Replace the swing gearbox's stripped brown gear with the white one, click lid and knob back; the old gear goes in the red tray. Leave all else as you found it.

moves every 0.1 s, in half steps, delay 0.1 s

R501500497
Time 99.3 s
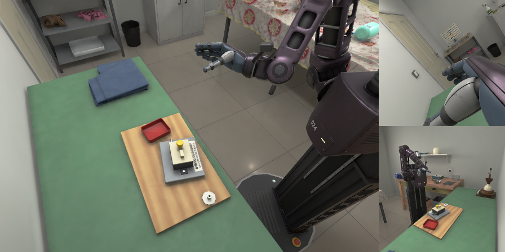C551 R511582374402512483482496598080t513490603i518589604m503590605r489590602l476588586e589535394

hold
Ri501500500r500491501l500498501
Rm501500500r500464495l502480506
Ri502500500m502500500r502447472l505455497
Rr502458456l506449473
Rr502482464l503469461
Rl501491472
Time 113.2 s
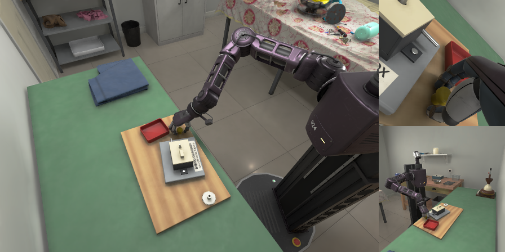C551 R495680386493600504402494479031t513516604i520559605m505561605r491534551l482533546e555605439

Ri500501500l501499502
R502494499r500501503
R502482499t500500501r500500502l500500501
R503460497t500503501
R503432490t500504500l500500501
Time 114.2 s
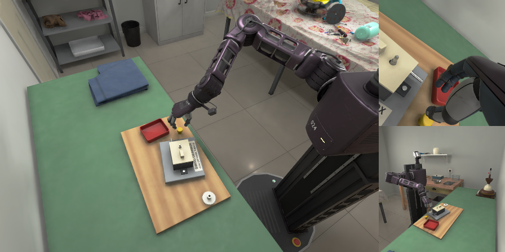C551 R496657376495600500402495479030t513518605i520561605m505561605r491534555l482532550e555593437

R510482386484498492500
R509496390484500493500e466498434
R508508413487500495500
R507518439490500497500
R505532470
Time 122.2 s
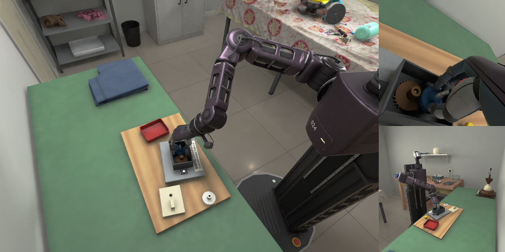C551 R496667357495600501401495510020t512523604i520556605m506556605r492534555l482533550e543594412

hold
hold
Rt500505500i500495500m500495500
hold
Rt500505500i500494500m500495500
Ri500494500m500494500
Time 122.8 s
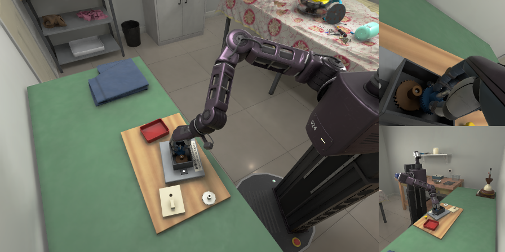C551 R496667357495600501401495510012t512526605i520551606m506552606r492534555l482533550e543595412

Rt500503499i500498499m499498499
Rt501509497i499497498m499497498r500500499l500500499
Rt502515495i499495498m499495497r500500497l500500498
Rt502516495i499494498m500493497
R501494497i499493497l501500498
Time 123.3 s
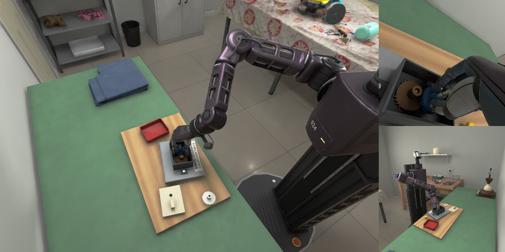C551 R496667357495600501401495510009t513528604i520550605m505551605r492534553l482533548e543595412

R501484497t501514495i498492497m500492496r500500498l501500498
R501470497r500500498
R504458498r500500498l500500498
R504450498
R503446497i499493498m500493497r499500498l500500498
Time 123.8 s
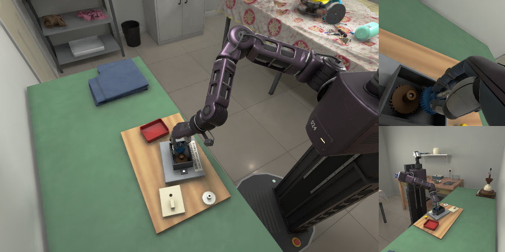C551 R496660357495600501401495510009t513528604i520550605m505550605r492534550l483533545e544590413

R499450487
R496462465
R491476437r500501498l500501499
R486488408
R483496390
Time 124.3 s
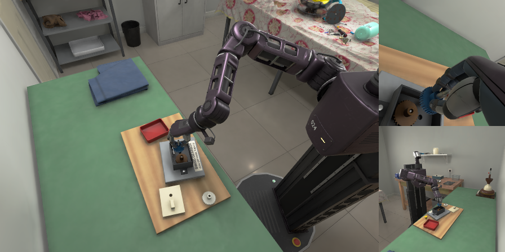C551 R494652347495600501401495510009t513528604i520550605m506551605r492534548l482534543e543587404

R484500381e490514385
R484508381e496524385
R485526396e500538394
R489546414e501560413
R493562445e498580447
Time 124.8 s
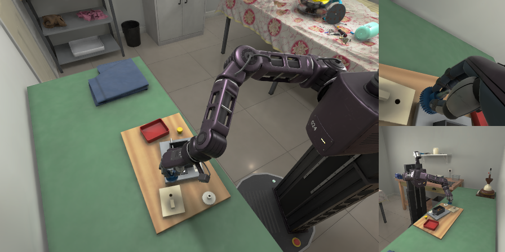C551 R489656320495600501401495510009t513528604i520550605m506551605r492534548l482534543e542595378

R497566471e498578475
R501554491e498560494
R502534499e498536501
hold
hold
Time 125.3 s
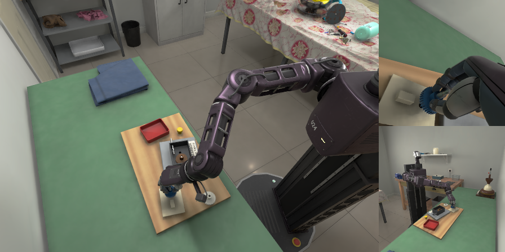C551 R489668317495600501401495510009t513528604i520550605m506551605r492534548l482534543e542607375

R502498499
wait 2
R502504499
R502508499e501514502
R502512499e499520498
R502514499e500522500
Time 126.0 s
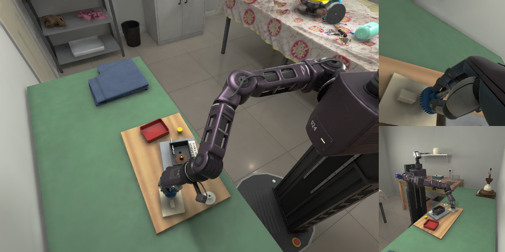C551 R489669317495600501401495510009t513528604i520550605m506551605r492534548l482534543e542609375

R502516499e501524502
R502514499e501522502
R502508499e502518504
R502502499501500502500e501508502
hold
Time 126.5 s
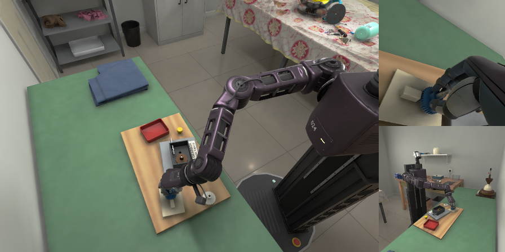C551 R489672317495600501401495510009t513528604i520550605m506551605r492534548l482534543e542614375

hold
hold
R504500498t500508497i499495498m500495498r500501500
Rt500501500i500499500m500499500r500501500
Rt500499500i500502500m500502500r500499500
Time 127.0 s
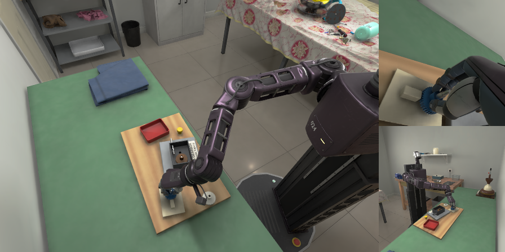C551 R489672317494600501401494510010t513527604i520549605m506551605r492535548l482534543e542614375

Rt500498500i500504500m500503500r500499500
hold
hold
R502494499i500501500r500500501l500500501
R502484499l500500503
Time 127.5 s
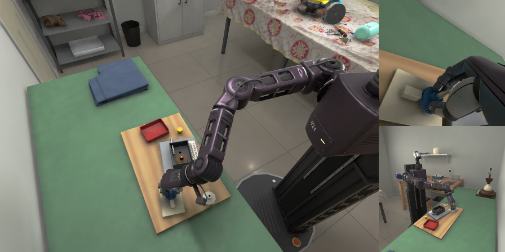C551 R489672317494600501401494510015t512525604i520553605m506554605r492534548l482534543e542614375

R500468500r500501504l500499502
R502448499r500500504l500499505
R504434505t500499500
R508436519
R512450540r500500502e498416538
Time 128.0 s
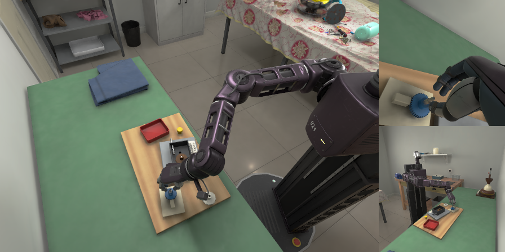C551 R489660318494600501401494510016t512525604i520554605m506554605r492534553l482533549e541607378

R519472568499500503500l501500501e499406556
R524486592500502504500r500500502
R529498603e503460596
R526500602501500502500r500500501e509460591
R526504591502500504500e511472580
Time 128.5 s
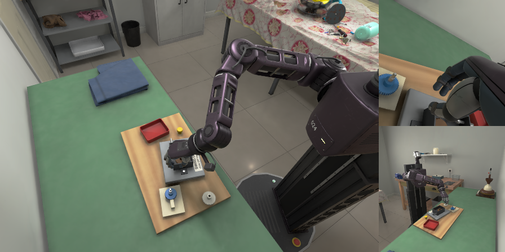C551 R495657339491600501401491510016t512524604i520554605m506554605r492534555l482533550e542590397

R522512571e509490565
R516530543e503510538
R506544521
R502548504500500500500
R502542499
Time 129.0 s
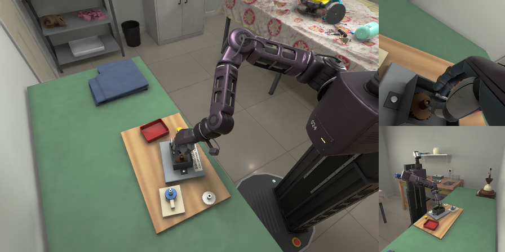C551 R498664350490599501401490510016t512524604i520554605m506554605r492534555l482533550e542593405

R503532497
R504520498
hold
hold
hold
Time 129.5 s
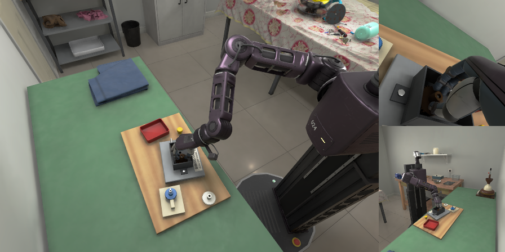C551 R498669350490599501401490510016t512524604i520554605m506554605r492534555l482533550e541596405

Rt500504500i500495500m499495500
hold
R501500497t500504500i499495500m500495500
Rt500504500i499494500m500499500
Rt500501500i500499500m500499500
Rt501506498i499497498m500496498r500500499l500500499
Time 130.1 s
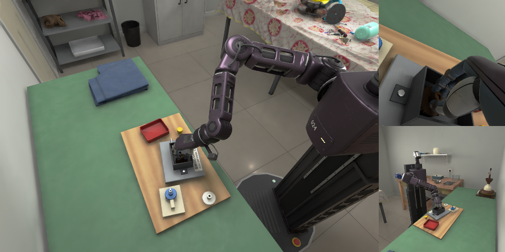C551 R498669349490599501401490510008t512528605i520548606m505550606r492534555l482533550e541596405

Rt501510496i499496497m500494497r500500497l500500498
Ri499495498
R502494499t501510497r500500498l501500498
R502484499i499495499r500500498l501500498
R504474498r500500498
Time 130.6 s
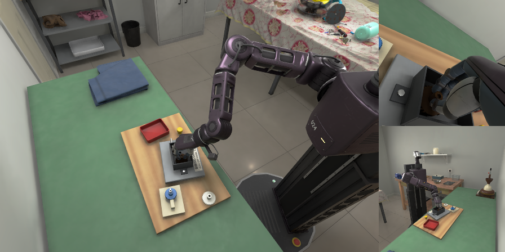C551 R498669350490599501401490510006t513529604i520548605m505549605r492534552l483533548e541596405

R503464497m499494498r500500498l500500498
R501458497
R500454500r500500498l500500498
R495454509
R483460522
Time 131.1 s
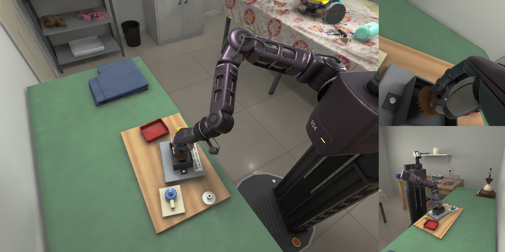C551 R497660350490599501401490510006t513529604i520548605m504548605r492534549l482533545e543591406

R469470541500498500500i499494498m500496498r499501499l500501499
R451482561500496500500
R439492579500494500500
R433498586501494502500
R433502586501494502500r500501499l500501499
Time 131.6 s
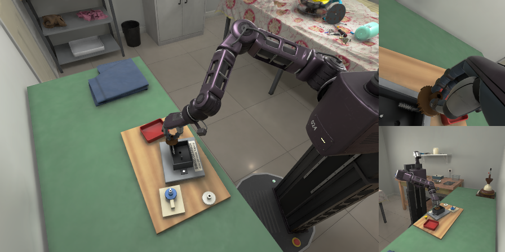C551 R485655366490599500401490507006t513529604i521548605m504548605r491534548l482534544e546589418

R435506585501494502500t501511497m500495498e513510536
R439518579t501512496i498493497m500494497r500501499e506520526
R445536572501496502500t501514495e501532517
R456558557r500501500
R470572538502498499500t501513495
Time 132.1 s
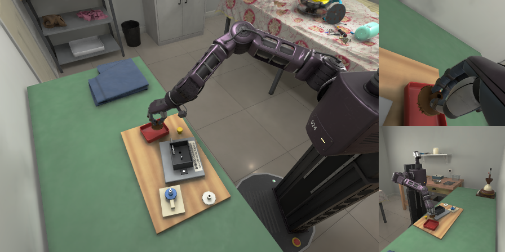C551 R472660383489599500401490503005t512530604i520548605m504548605r492536547l482535543e548593424

R484570519500498500500i498492497e494558500
R494556507t501511497i498493498e496548500
R502538504t500508497i499494498m501496498e500536504
R502524499
R502514499
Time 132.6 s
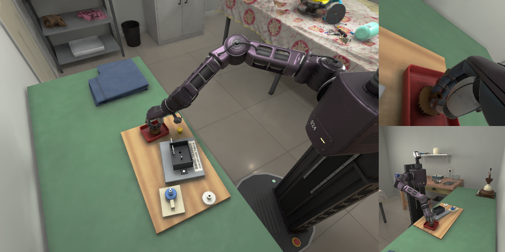C551 R468674388490599500401490502006t512529604i520548605m505548605r492536547l482535543e546605424

Rt501510497i499495498
hold
hold
Rt501506498i499497499m500497499
Rt500501500i500499500m500499500
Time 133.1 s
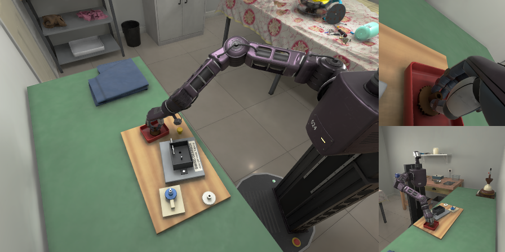C551 R468676388490599500401490502006t512529604i521547605m506548605r492536547l482535543e546606423

Rt500498500i500502500m500502500
Rt500496500i500504500m500504500
Rt500494500i500507500m500507500r500499501l500499501
Ri499507500m500506500r500500503l500500502
Rt501498500i499504500r500499504l500499503
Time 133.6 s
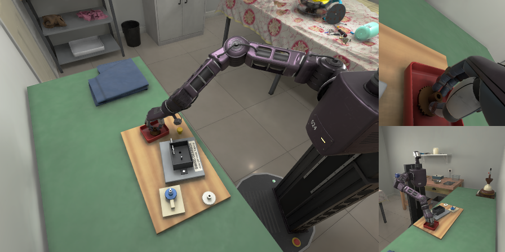C551 R468676388490599500401490502019t512523604i521554605m506555605r492536548l482535544e546606423

Rr500499502l501498503
R501494497r500498503l501499504
R503484497r500499503l500500503
R503462497r500499503
R507436495501500502500l500500501
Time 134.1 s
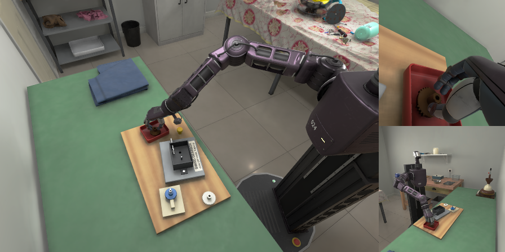C551 R468674387490599500401490502021t513523604i520556605m506556605r492534553l482533549e546606424

R513414484500496504500r500500502
R529410464499492509500
R545420445499488513500l500500501
R560446426499484518500
R568468414498480520500
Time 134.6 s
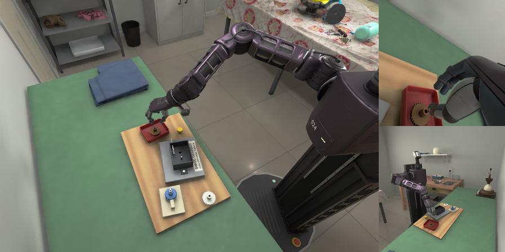C551 R474655380482598499402482497021t513523604i520556605m506556605r492534555l482533550e549596428

R574484407496478523500
R575492404498478520500e494506490
R574496407498478516500e488504477
R572498406499478509500
R572500406501480502500
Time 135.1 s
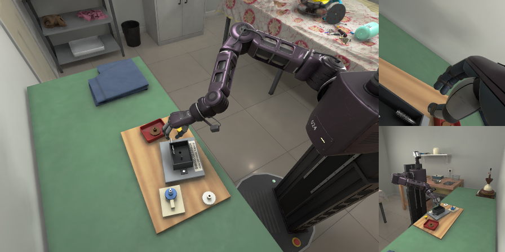C551 R492652355467594492409466478021t513523604i520556605m506556605r492534555l482533550e548596425

R572502406503482497500
R570502407504482490500
R569502405507482484500
R569504405509482479500
R568508407510482477500e487478417
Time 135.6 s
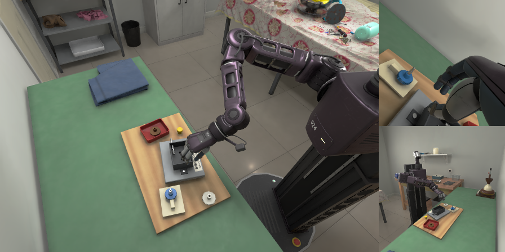C551 R508653334475596491410474464021t513523604i520556605m506556605r492534555l482533550e543594413

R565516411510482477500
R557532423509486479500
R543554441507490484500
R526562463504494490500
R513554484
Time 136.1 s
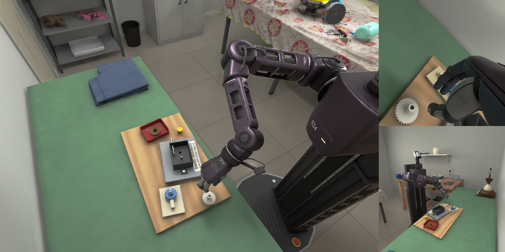C551 R521661316493600497412492453021t513523604i520556605m506556605r492534555l482533550e541594394

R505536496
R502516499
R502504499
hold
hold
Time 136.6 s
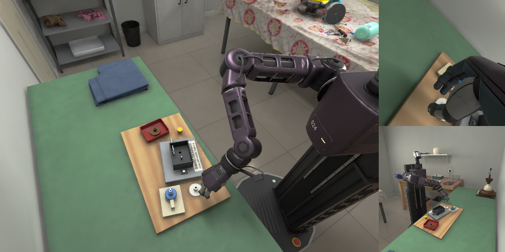C551 R522667315494600497413493452021t513523604i520556605m506556605r492534555l482533550e540599391

R493500505t500498500i500502500m499502500
R483500511
R465502521
R452504530
R452516530500498500500
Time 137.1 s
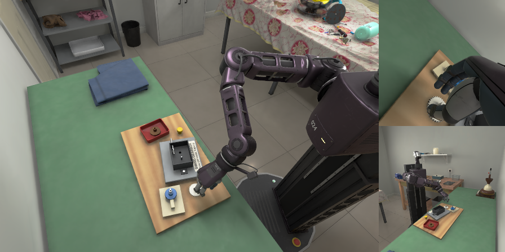C551 R517667318494600497413493452024t512521604i520558605m505558605r492534555l482533550e540600393

R465526525
R481534512
R493532503
R502528499
R504522498
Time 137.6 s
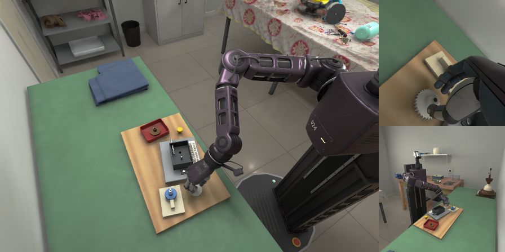C551 R511674322494600497413493451024t512521604i520558605m505558605r492534555l482533550e540604397

hold
hold
hold
R500500500t500504500i500495500m500495500
R498500501
Rt500504501i500495500m500495500
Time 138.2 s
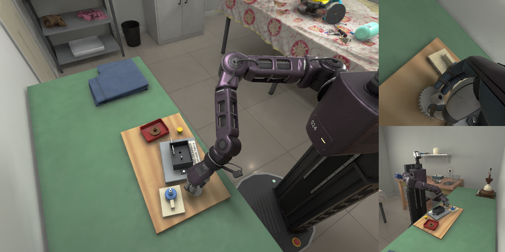C551 R511677322494600497413493451018t513523604i520554605m505555606r492534555l482533550e540606397

Rt500503501i500495500m500495500
Rt500504500i500495500m500495500
Rt500506500i500495500m500494500
Rt500506500i500495500m500494500
Rt500501500i500494500m500499500
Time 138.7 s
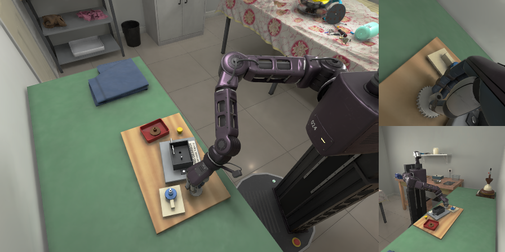C551 R511677322494600497413493451008t513527605i520548606m505549606r492534555l482533550e540606397

Rt500506498i499498499m500497498
R502498499t501512496i498496498m500495497r500500498l501500498
R502490499t502516494i498496497m500493496
R502474499t501512496m500494497r500500497
R501450502500502500500l500500498
